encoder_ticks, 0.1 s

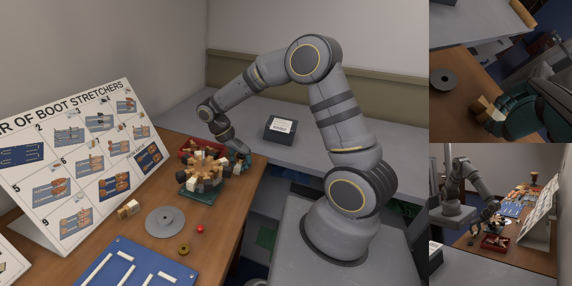R joints 30 31 11 102 -20 83 166, 343 -167 26, 1 0 -100, -100 -8 -1, 14, tips 13 27 104, 20 53 105, 6 53 106. Torso joints 472. Base. Camera 209 430 486, 30 -80 -53, -92 -38 6
2391,2403,2179,3211,1824,2987,3935,14,13,27,104,20,53,105,6,53,106,472,0,0,2048

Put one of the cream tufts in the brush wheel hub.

2391,2372,2179,3208,1832,3018,3924,0,15,42,99,19,45,102,5,43,102,473,0,0,2048
